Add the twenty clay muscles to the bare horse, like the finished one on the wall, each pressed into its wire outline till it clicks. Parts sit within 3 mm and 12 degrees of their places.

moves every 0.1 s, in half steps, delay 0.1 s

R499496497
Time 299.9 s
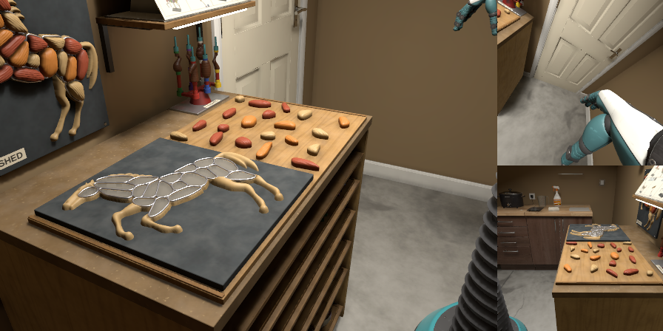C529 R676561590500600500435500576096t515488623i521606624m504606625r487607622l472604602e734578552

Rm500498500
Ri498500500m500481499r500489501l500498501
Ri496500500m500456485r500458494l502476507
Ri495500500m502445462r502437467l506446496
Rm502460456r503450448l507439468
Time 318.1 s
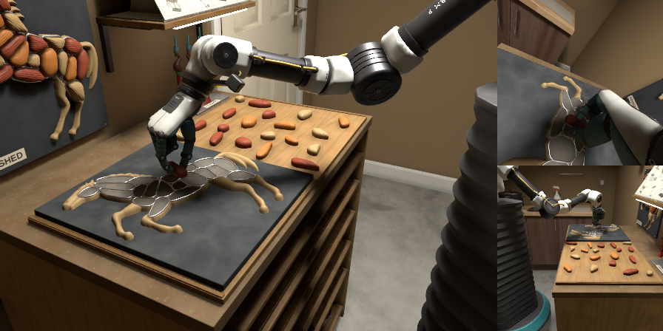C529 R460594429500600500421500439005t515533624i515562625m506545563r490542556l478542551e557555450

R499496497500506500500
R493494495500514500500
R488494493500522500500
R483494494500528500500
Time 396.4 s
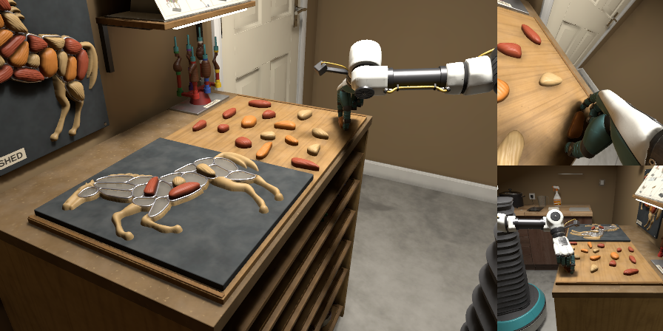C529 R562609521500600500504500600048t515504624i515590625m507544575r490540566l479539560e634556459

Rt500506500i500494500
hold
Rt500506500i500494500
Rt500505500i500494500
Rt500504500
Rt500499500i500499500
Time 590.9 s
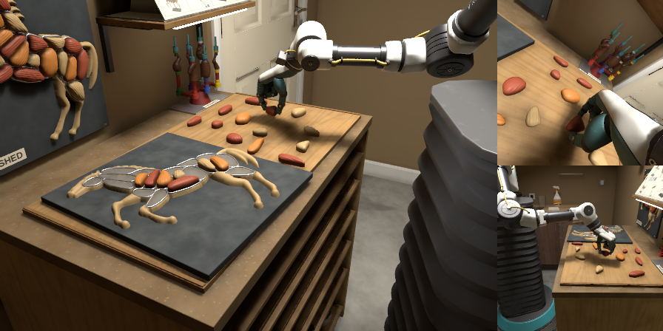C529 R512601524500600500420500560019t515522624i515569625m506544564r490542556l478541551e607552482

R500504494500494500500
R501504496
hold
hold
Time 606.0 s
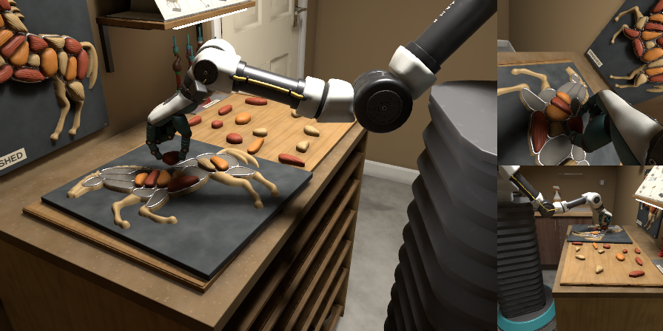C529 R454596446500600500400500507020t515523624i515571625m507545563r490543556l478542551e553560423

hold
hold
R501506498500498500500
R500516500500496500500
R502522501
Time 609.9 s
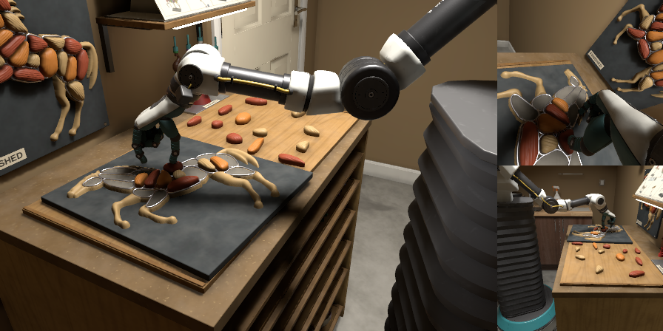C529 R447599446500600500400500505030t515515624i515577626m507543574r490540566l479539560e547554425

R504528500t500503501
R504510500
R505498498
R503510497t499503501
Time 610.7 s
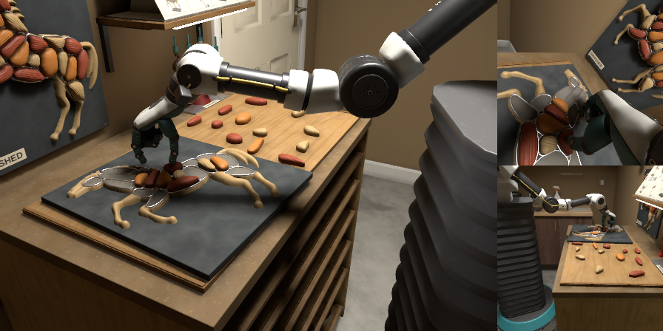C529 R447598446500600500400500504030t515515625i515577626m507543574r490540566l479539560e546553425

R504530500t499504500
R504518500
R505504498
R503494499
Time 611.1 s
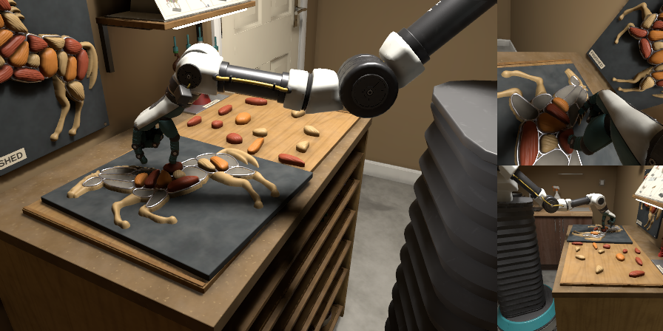C529 R447599446501600500400501504029t516517624i515577626m507543574r490540566l479539560e546553425

R503484497
R514484497
R530488494501502503500t500499500
R538498495t501498500
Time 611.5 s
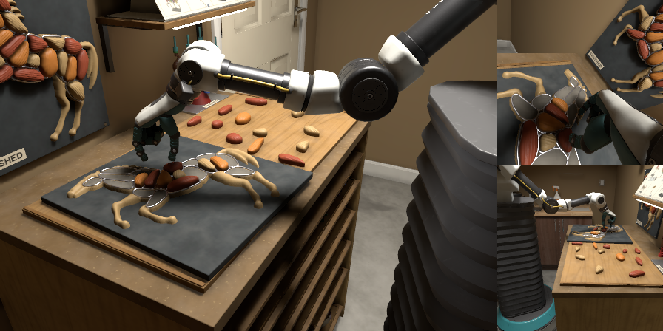C529 R448597446501600500400501504026t514519625i515577626m507543574r490540566l479539560e548555425

R536504497t501497500
R523516496
R511524498t500499500
R503524497
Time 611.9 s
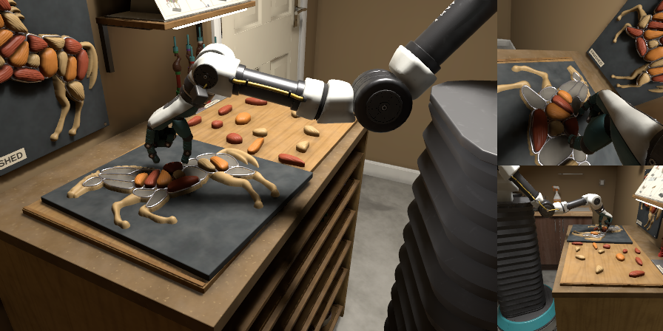C529 R454599446500600500400500505029t515517625i515577626m507543574r490540566l479539560e553560424

R503518499
hold
hold
hold
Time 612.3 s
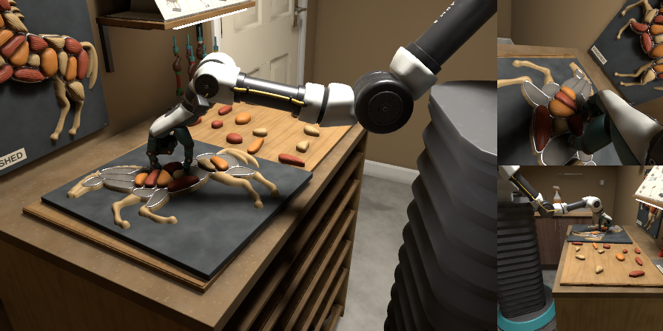C529 R454603446500600500400500505029t515517625i515577626m507543574r490540566l479539560e554560424

Rt500505500i500495500
R501498498
Rt500505500i500494500
Rt500505500i500499500
Rt500501499i500497499
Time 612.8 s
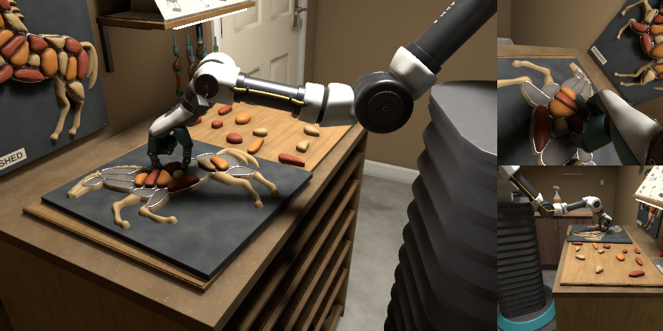C529 R454603446500600500400500505022t515522625i515573626m507543574r490540566l479539560e554560424

Rt500505499i501493499m500500499r500500498l500501498
Rm500500497r500500497l501500497
R503494497t500505499i501492499r500500497l501500497
R503490497t500504499i500494499m500500497r500500497l500500497
R501484496m500500497r500500497
R501476498m500500497r500501498l500501498
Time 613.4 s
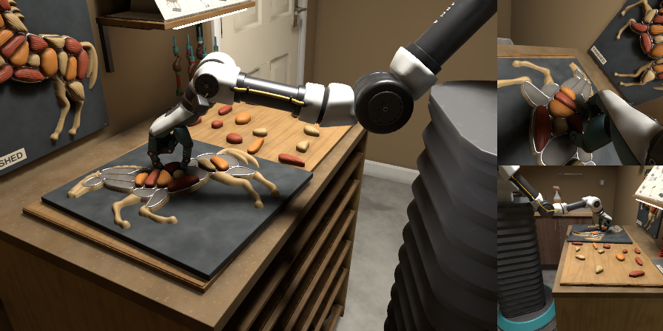C529 R454602446500600500400500505020t515523624i515572626m507544571r490540563l479539557e554560424

R501462498t500504500i501493499m500500497r500501498l500501498
R503454499t500505500i501494499m500500497r500501498
R501464498t500505499i501494499r500501498l500501498
Rt499497501i499503501m500500508r500499506l501499505
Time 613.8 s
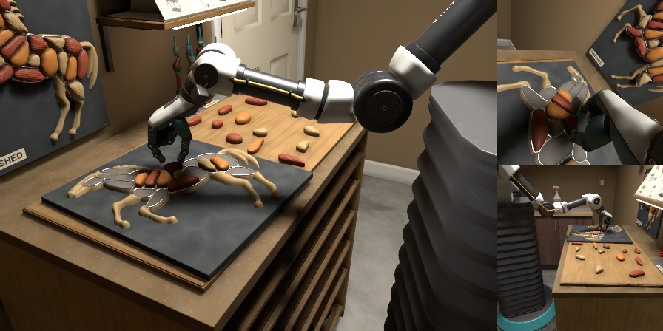C529 R454597446500600500400500505012t516528624i516565624m507544567r490541560l478540554e553560424

R501496496m500500506r500499504l500499503
hold
Rt500499500m499500502r500500502l500500502
hold
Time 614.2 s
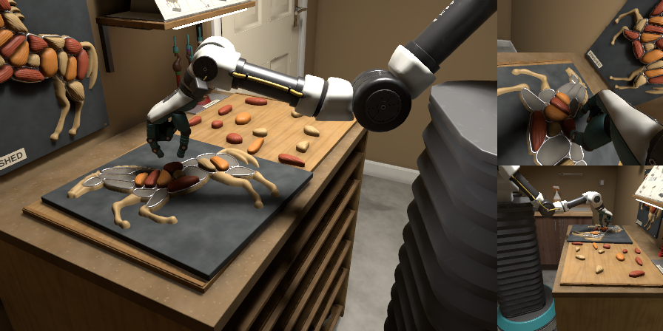C529 R454595446500600500400500505016t515525624i515568625m507543572r490540563l478539557e553559424

Rm500500502r500500502 B499499498
Rr500500501 B494496486
B486491468
B479486451
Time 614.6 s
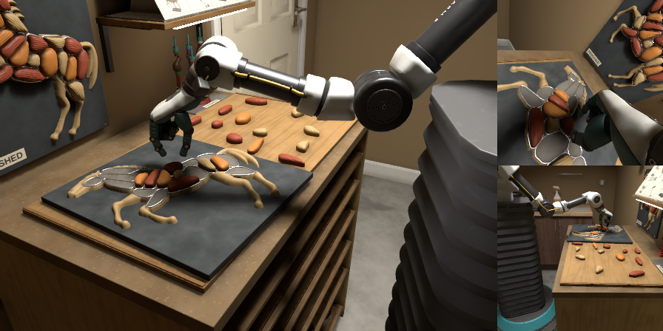C529 R456595450500600500400500507015t515526624i515568625m507543574r490540565l479539559e554559424

B476484445
B477485450
B484490465
B493495484
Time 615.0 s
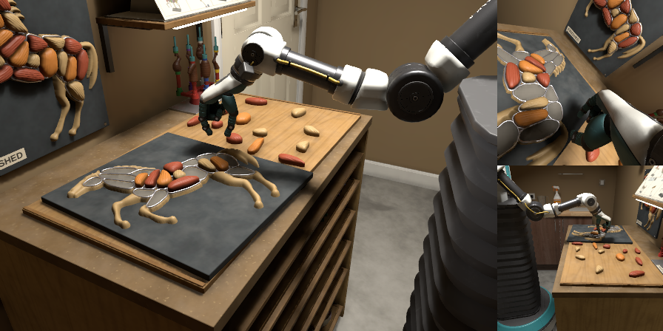C529 R481595475500600500402500521015t515526624i515568625m507543574r490540566l479539559e572560435

hold
hold
hold
hold
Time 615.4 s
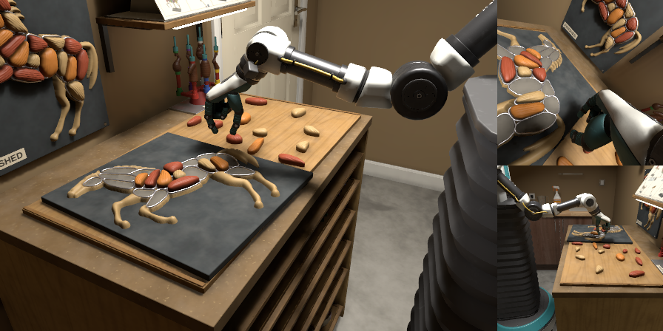C529 R481595475500600500403500523015t515526624i515568625m507543574r490540566l479539559e574559436

hold
hold
hold
hold
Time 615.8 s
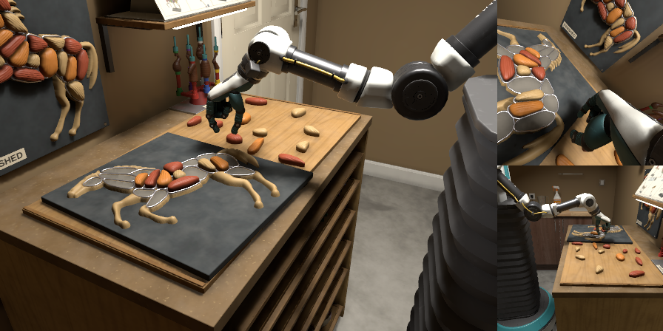C529 R482595476500600500403500523015t515526624i515568625m507543574r490540566l479539559e575560436

hold
hold
R504496500t500498500i500501500
R517492506500498500500t500493500i500507500
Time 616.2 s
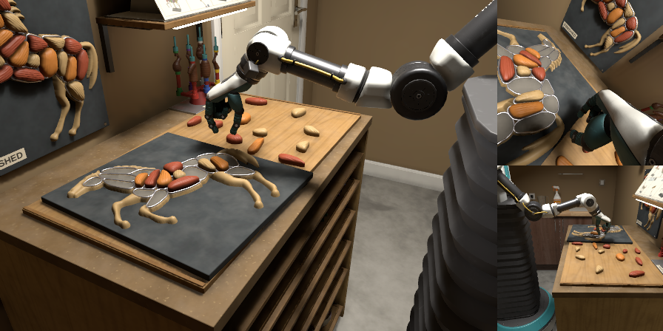C529 R481595476500600500403500523015t515526624i515568625m507543574r490540566l479539559e575559436

R533490515500496500500
R558490529500492500500
R577492540500488500500i500501500
R596494552500484500500
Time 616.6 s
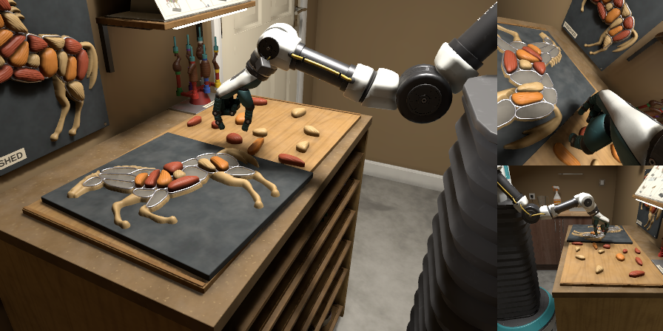C529 R488594480500600500402500520025t515519624i515575626m507543574r490540566l479539559e579562439

R605498556500482500500
R609504557500482500500
R609508557500484500500
R607510556498484499500
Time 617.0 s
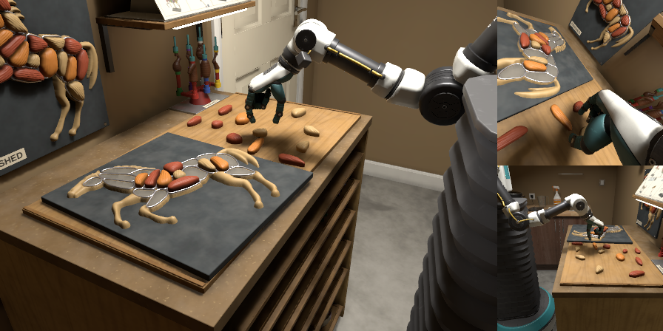C529 R508595491500600501400500508025t515519624i515575626m507543574r490540566l479539559e596568451

R605512556498484499500
R598514553498484499500
R587516547500486500500
R571514538500488500500
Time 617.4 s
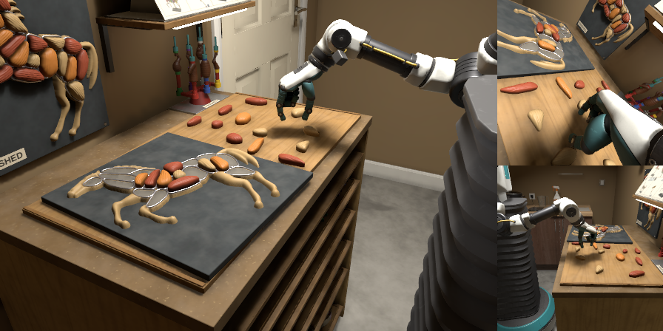C529 R527598502500600500400500498025t515519624i515575626m507543574r490540566l479539559e619565468

R556514528500492500500
R536514518
R519514507500498500500
R506508502
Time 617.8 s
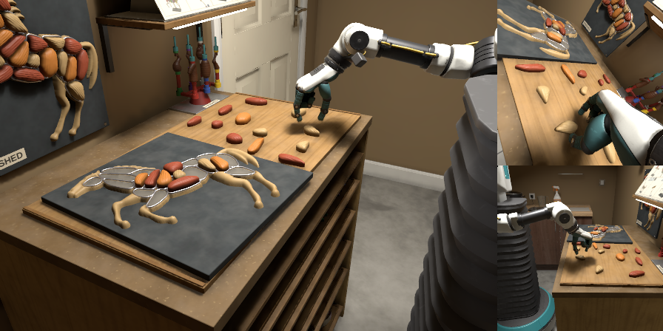C529 R537601507500600500400500493025t515519624i515575626m507543574r490540566l479539559e633559478

hold
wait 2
R501498498
R499500497
R497506497
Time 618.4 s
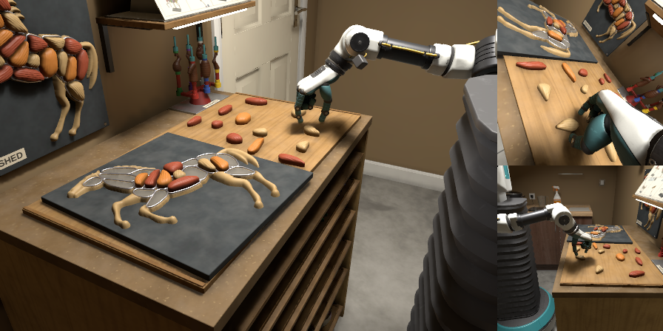C529 R537602508500600500400500493025t515519624i515575626m507543574r490540566l479539559e634558478

R494516498
R496524499
R499528497
R501522498
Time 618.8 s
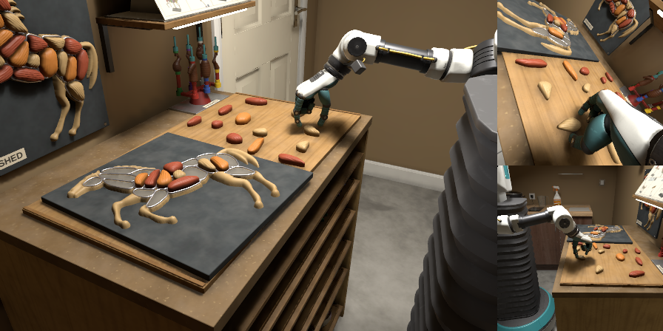C529 R537605508500600500400500493025t515519624i515575626m507543574r490540566l479539559e632560476

R501514498
R499506497
R499500497
hold
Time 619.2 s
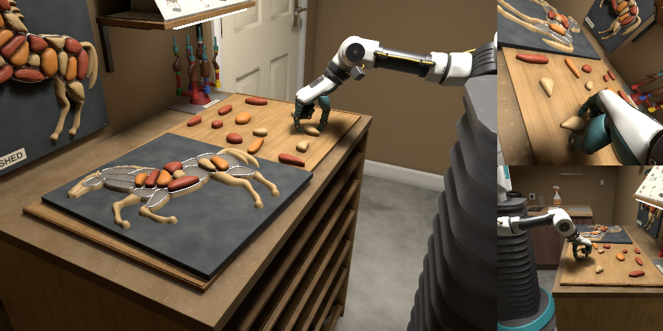C529 R537609508500600500400500493025t515519624i515575626m507543574r490540566l479539559e631561475

hold
Rt500510500i500489500
Rt500504500i500495500
Rt500503500i500496500
Rt500503500i500496500
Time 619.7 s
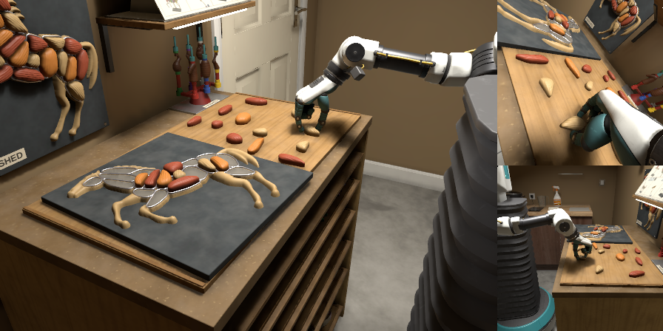C529 R537608508500600500400500493017t515524624i515569626m507543574r490540566l479539559e631561475

hold
Rt500504500
Rt500502500i500496499
Rt501506499i501492498m500500499r500500499l500500499
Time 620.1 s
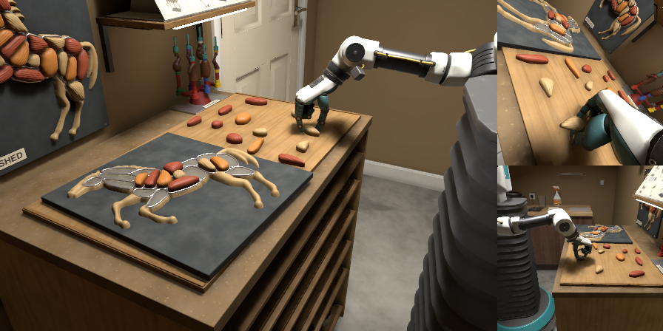C529 R537608508500600500400500493014t515526625i515567626m507543574r490540566l479539559e631561475

Rt501510497i502488496m500500497r500500497l501500497
Rt501511497i502488497
R501492498t501512497i502488497m500500497r500500497
R499480497m500500497r500500497l500500498
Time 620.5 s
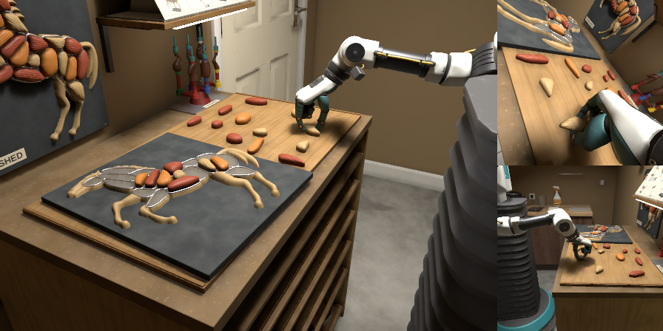C529 R537609508500600500400500493013t515526624i516565625m507543571r490540563l479539556e631561475

R499462497m500500497l500500498
R499448497m500500497r500500497l500501498
R501442498
R501448498m500500497r500501497l500501498
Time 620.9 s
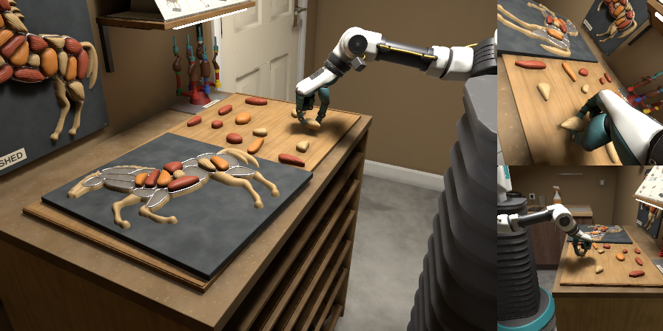C529 R537602508500600500400500493013t515526624i516564626m507543568r490540560l479540554e632559477

R501458498
R499470497m500500497l500501498
R499480497m500501498r499501499
hold
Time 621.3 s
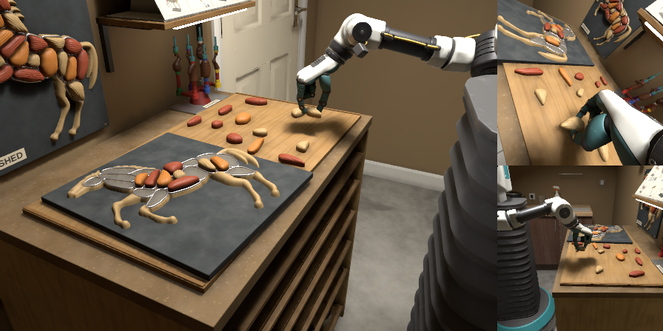C529 R537595508500600500400500493013t515526624i516564626m507544564r491541557l478541552e634556481

hold
Rm500501499r500502499l500500499
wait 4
R499498497
hold
hold
hold
B501500503
